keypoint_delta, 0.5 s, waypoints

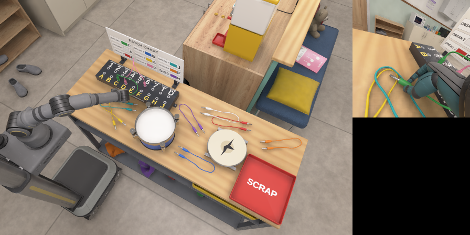R -384 1243 751, -33 94 -10, -28 0 96, 1, tips 13 30 104, 13 50 105, 6 37 56. Base. Camera 1259, 0 89 45, 100 0 0

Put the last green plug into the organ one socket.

R490445500516507511519507503t503524489i505477488m500501497 B500500500
